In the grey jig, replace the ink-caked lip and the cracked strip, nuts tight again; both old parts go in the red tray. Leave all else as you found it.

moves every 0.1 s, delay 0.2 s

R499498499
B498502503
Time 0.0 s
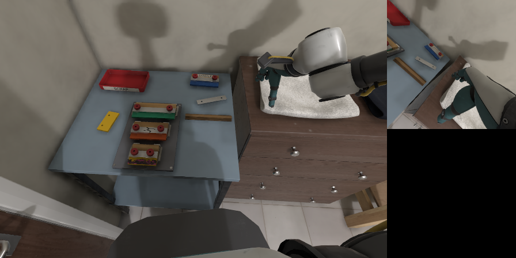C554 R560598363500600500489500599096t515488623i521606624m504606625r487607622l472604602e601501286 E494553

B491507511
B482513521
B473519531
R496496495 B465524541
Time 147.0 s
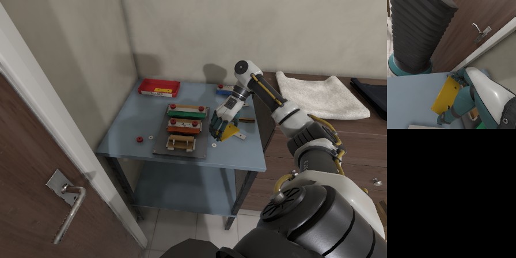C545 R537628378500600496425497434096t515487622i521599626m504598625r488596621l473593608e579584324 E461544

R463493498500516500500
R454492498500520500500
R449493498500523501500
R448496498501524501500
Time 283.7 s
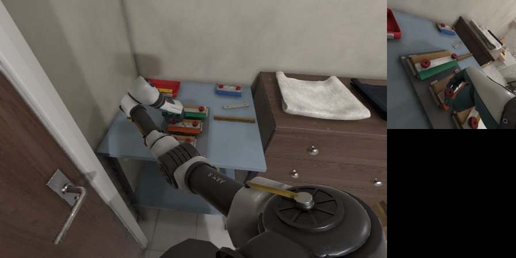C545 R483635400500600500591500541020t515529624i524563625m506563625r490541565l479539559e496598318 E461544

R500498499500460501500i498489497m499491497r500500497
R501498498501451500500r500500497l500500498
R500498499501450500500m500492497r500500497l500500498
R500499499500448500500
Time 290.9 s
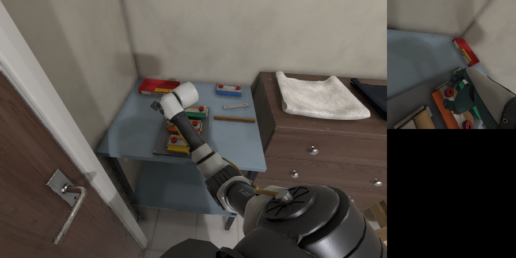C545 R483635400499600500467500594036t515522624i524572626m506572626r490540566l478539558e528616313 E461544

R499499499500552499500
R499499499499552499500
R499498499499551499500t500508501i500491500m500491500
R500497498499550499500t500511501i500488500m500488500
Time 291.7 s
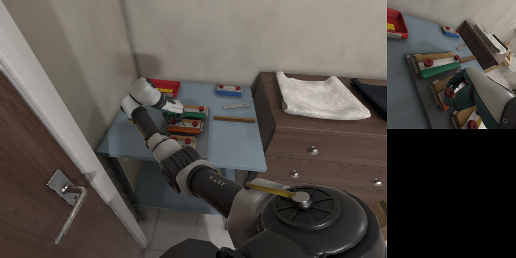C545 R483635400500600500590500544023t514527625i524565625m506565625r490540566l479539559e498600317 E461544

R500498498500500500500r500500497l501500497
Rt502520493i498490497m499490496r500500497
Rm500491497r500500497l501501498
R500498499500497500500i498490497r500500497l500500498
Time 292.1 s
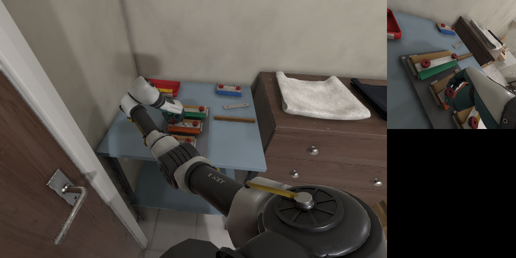C545 R483635400500600500591500541018t515530624i524563625m505563625r490540562l479539556e496598318 E461544

R500498499500480500500
R500498499500463500500r500501497l500500498
R501498498500453500500
R500498499500450500500
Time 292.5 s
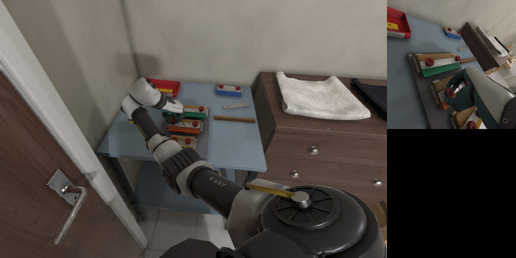C545 R483635400500600500581500558018t515530624i524563625m506563625r491540559l479539554e498601316 E461544

R500498499500448500500i498489497r499501499l500501499
R500498499500448500500t501518495i498490497m500492497
R500498499501448500500t501519494r499501499l500501499
R499498499500447501500t501517495i499490497m500493497r500501499l500501499
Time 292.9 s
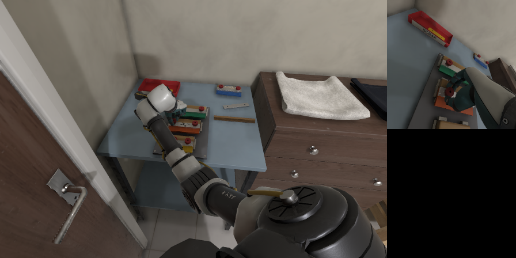C545 R483635400500600500521500598018t515530624i524564626m506562625r490541557l479540552e510614310 E461544

R500498498500448500500t501519494i499489497m500492497
R500498498500449500500t501520494r500502499
R499498498500449500500
R499498498499448500500i498489496
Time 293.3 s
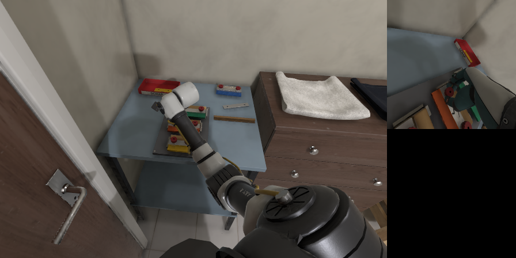C545 R483635400501600501446500584018t515530624i524563626m506562625r490542556l478541551e528616313 E461544

R500498498499449501500
R500498499499450501500
R500498498500455501500
R499498498500461500500
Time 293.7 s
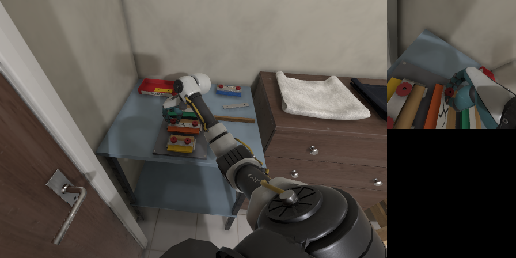C545 R483635400501600500403500524018t514530624i524563625m506562625r490543556l478541551e535607323 E461544

R500498498500466500500t502516495i498491497m500493497
R500498498500477500500t501506498i499497499m500497499
R500498498501490500500t500499500i500501500m500501500
R500498498501508500500t499497500i500503500m500503500
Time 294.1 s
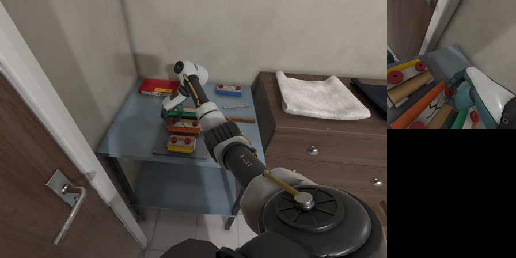C545 R483635400500600500405500470018t515530624i524564625m506562625r490543556l478541551e525592333 E461544

R501498498500524500500t499496500i500505500m500505500
R501498498500532500500t500493500i500508500m500508500r500499502l501498502
R500498498500537500500t500495500i500505500r500498506l500498505
R499499498500544500500t501497500r500498504l500499504
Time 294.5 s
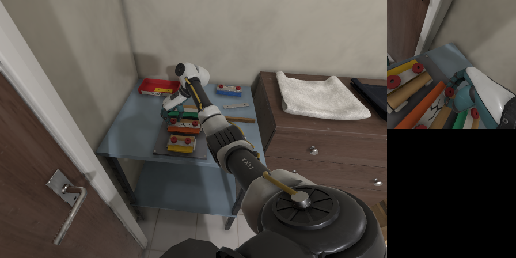C545 R483635400500600500401500488027t514525624i524568625m506566625r490543556l478541551e527595332 E461544

R499499498500548500500m501501500r500497504l500500503
R499498498500550500500r500498504
R499498499500551500500l500500502
R499498499501552500500
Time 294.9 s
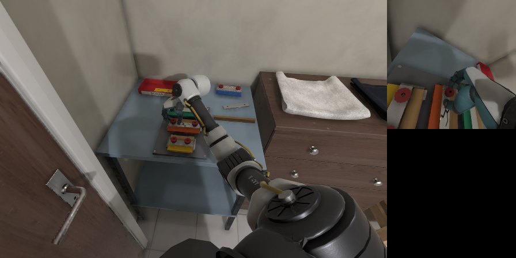C545 R483635400501600500414501551035t515521624i524572625m506571625r490540562l478540556e536608322 E461544

R499499499501552500500t500501500r500500502l500500502
R499499498500552500500r500501502
R500499499499552499500l501500502
R500498499499552499500
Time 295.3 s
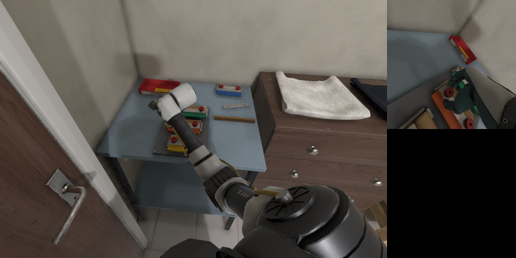C545 R483635400499600500474499597035t515522624i524572625m507571625r490539565l478540558e526616312 E461544

R499499499500552499500
R499499498500552499500t500501500i500499500m500499500
R499498498499551499500t500511500i500489500m500489500
R499497498499549499500t500506499i500498499m500498499r500500499
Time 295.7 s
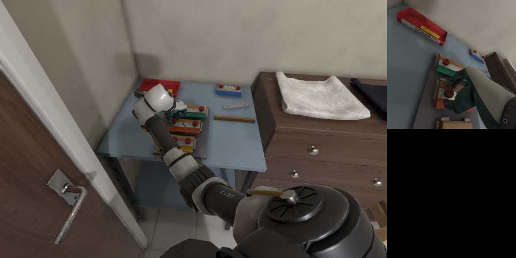C545 R483635400499600501549500587035t515522624i524572625m507571625r490540566l479540559e509613310 E461544

R500497498500539499500t500505500i500494500m500495500r499500500
R501497498500520499500i500498500
R501498498500506500500t501510498i499494499m499494499r500500498l500500499
Rt502517495i499492498m499492497r501500497l500500497
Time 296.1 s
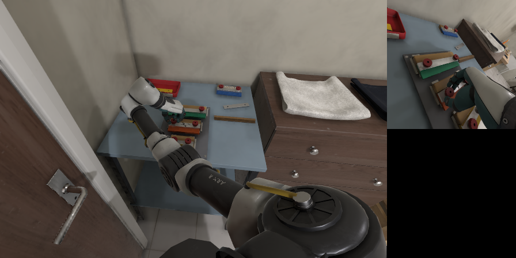C545 R483635400500600500590500543022t515528624i524565625m507565625r490540566l479540559e497599317 E461544

Rt502520493i499491497m499492496
R500498499t502520493i499490497m500491496r500500497l501501498
Rt502519494m500491497r500500497l501501498
R500498499500489500500i498490497r500500497l501501498
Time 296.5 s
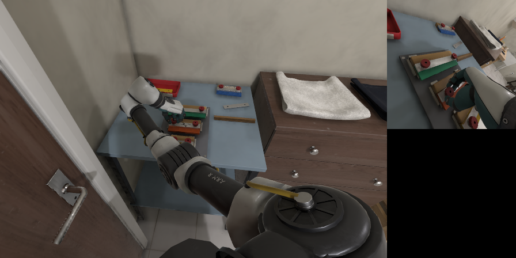C545 R483635400500600500591500541018t515531624i524564625m506563625r490540563l478540557e496598318 E461544

R499498499500470500500r500500497l500500498
R499498499500457500500
R500498499500451500500r500501497l500500498
R500498499500450500500
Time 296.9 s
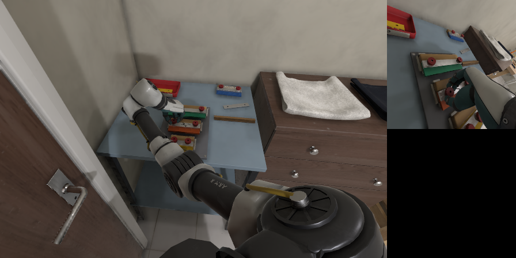C545 R483635400500600500576500565018t515531624i524563625m506563625r490540560l479541554e499603315 E461544

R500498499501450500500
R500498499500450501500r499501499l500501498
R500498499500450500500
R500498499500450500500
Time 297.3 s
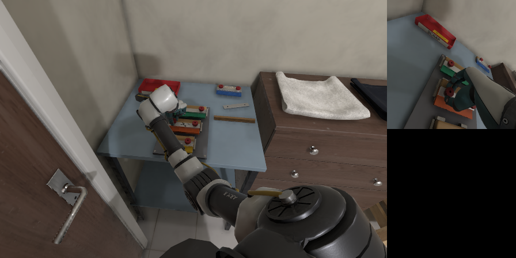C545 R483635400500600500512500599018t516530624i524563625m506562625r490541557l479541552e512615309 E461544

R499498499500450500500t500519494r500502499
R499498498500450500500
R500498498500449501500
R500498499499449501500
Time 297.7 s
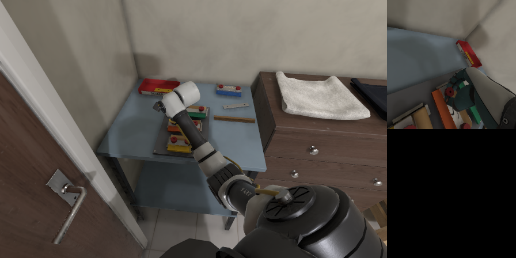C545 R483635400501600500442500582018t515530624i524563625m506563625r490543556l478542551e529615313 E461544

R500498499499450500500
R499497498500459501500
R500495498500479501500
R500493498
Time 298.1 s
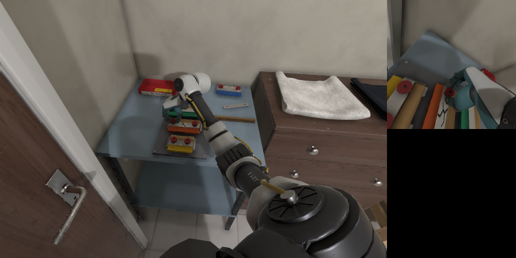C545 R483635400501600500402501522018t514530624i524563625m506563625r490543556l478542551e534606324 E461544

R500491498
R500489498500500500500
R500490498
R500492499
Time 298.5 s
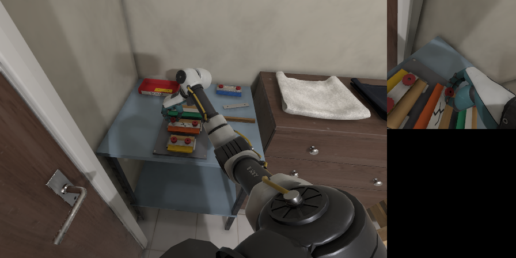C545 R483632400500600500401500511018t514530624i524563625m506563625r490543556l478542551e533602327 E461544

hold
hold
hold
hold
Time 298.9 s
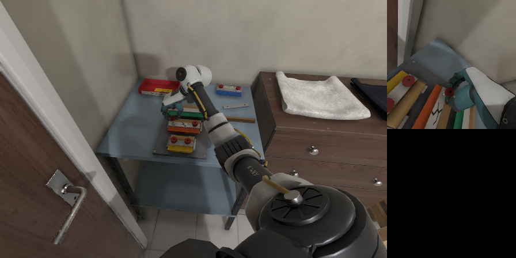C545 R483630400500600500401500511018t514530624i524563625m506563625r490543556l478542551e533601328 E461544

hold
R498496498500502500500
R495494498500504500500
R486491498500511500500t503519493
R475490498500519500500
R464491498500529500500
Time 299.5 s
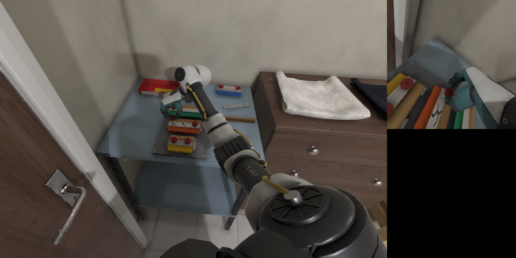C545 R481629400500600500401500516018t514530624i524563625m506563625r490543556l478542551e533601328 E461544

R456494498500536500500
R453498498501538500500
R454501498501537499500
R461508498501532499500
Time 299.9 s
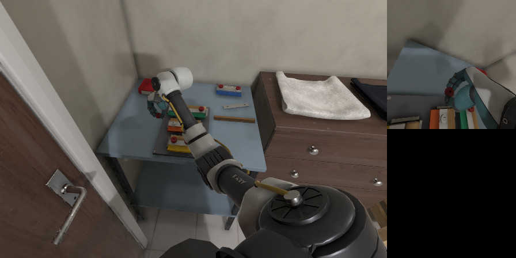C545 R465627400499600499418500557018t515531624i524563625m506563625r490543556l478542551e520606322 E461544

R471515498501524500500
R484522499501514500500
R494526499500506500500t501518494i498490497
R499526499500502499500
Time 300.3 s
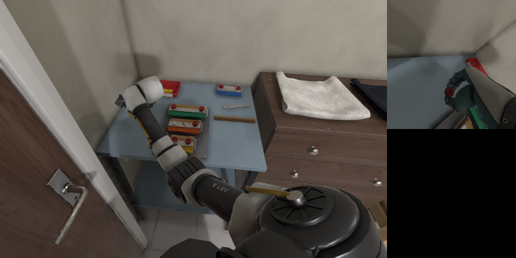C545 R451632400499600500448500586018t515531624i524563625m506563625r490543556l478542551e502606313 E461544

R500523498
R499516498
R500511498t500514496i499492498m500494497
R500505499t500505499i500497499m500498499
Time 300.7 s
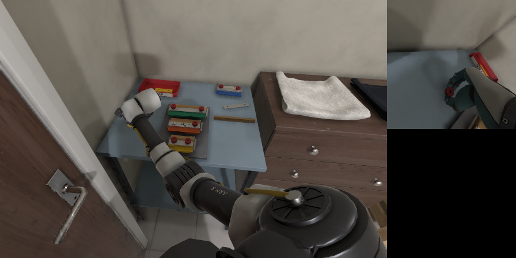C545 R450643400500600500451500587018t515531624i524563625m506563625r490543556l478542551e500608310 E461544

R500503499t500499500i500501500m500501500
Rt500497500i500503500m500503500
Rt500496500i500505500m500505500
R500498498t500492500i499509500m500510500r500498503l500499504
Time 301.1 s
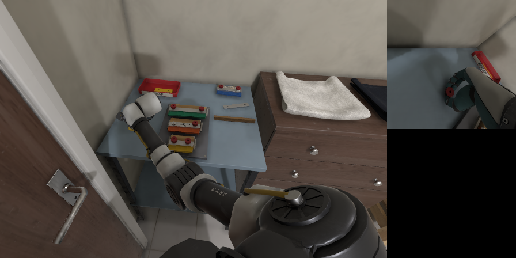C545 R450646400500600500451500587021t515529624i524565625m506564625r490543556l478542551e500609310 E461544

Rt500494500i499506500m500507500l500499503
Ri500503500r500498507l501498505
Rr500500504l500500503
Rr500500503l500500503
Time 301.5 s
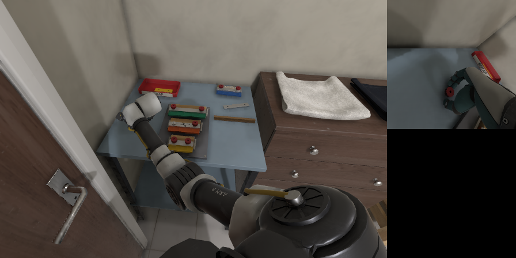C545 R450646400500600500451500587036t515522624i523573625m506573625r490541559l478541554e500609310 E461544

R500495499r500500502l500500502
R500491499r500500502
R500484499r500500502l500500501
R500478498r500500502l501500501
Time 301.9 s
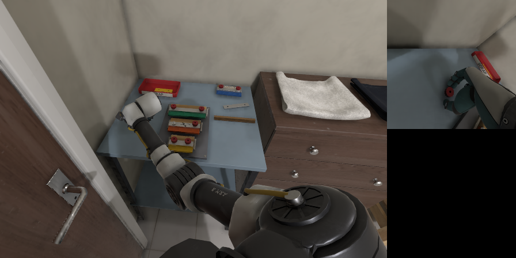C545 R450645400500600500451500587037t515521624i524573625m506573625r490541564l478540558e500609310 E461544

R500470499
R502468499500502500500r500499501
R510470499500509500500l500499501
R519476498500516500500
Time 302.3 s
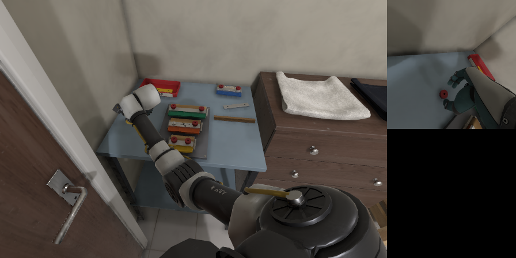C545 R450636400500600500451500587037t515521624i524573625m506573625r490541566l479540559e500607311 E461544

R531483497500525500500
R541488497500534500500
R547491497500539500500
R549494497500541500500
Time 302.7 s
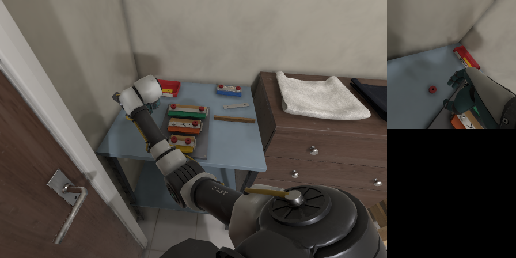C545 R460627399500600500479500598037t515521624i524573625m506573625r490540566l479539559e501608311 E461544

R549497497500542499500
R549499497500542499500
R549501497500541499500
R549503497499541500500
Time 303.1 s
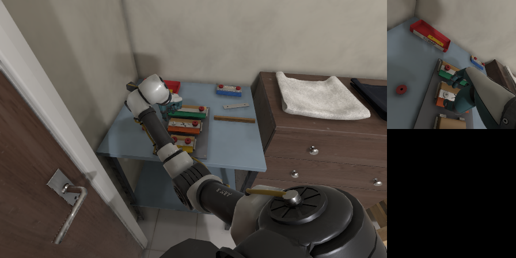C545 R481625399499600501539500592037t515521624i524573625m506573625r490540566l479539559e505611311 E461544

R545505497499538500500
R538505498500532499500
R527504498500522499500
R516502498500513499500
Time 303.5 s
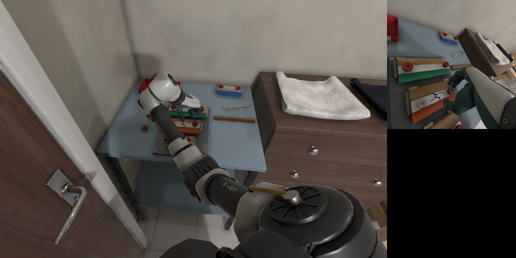C545 R501628398499600500583500556037t515521624i524573625m506573625r490540566l479539559e511610315 E461544

R506500498499506500500
hold
R500498498500500500500
hold
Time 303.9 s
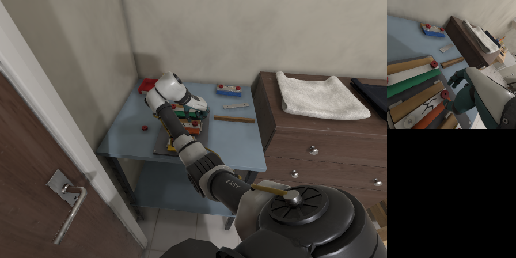C545 R507629398500600500591500541037t515521624i524573625m506573625r490540566l479539559e514608318 E461544

hold
hold
R500500499
R500502499
R500505499
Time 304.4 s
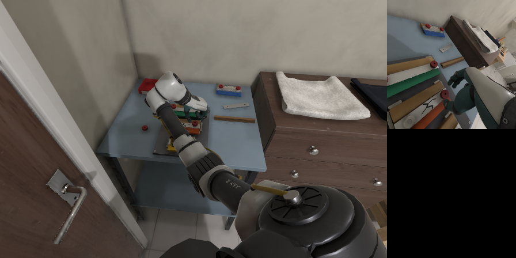C545 R507629398500600500591500541037t515521624i524573625m506573625r490540566l479539559e514608318 E461544

R499508499
R499510498
R500509498
R500506499
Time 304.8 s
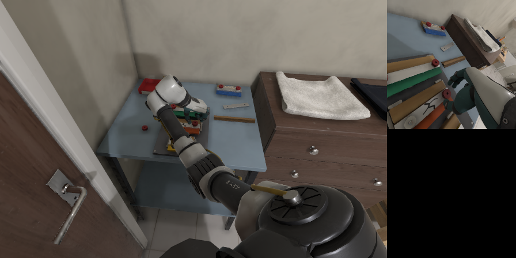C545 R507632398500600500591500541037t515521624i524573625m506573625r490540566l479539559e514609317 E461544

R500503499t500505500i500494500m500494500
R500501499500503500500t500511500i500488500m500488500
R500499498500505500500t500511500m500489500
R499497499500504500500t500503500m500495500
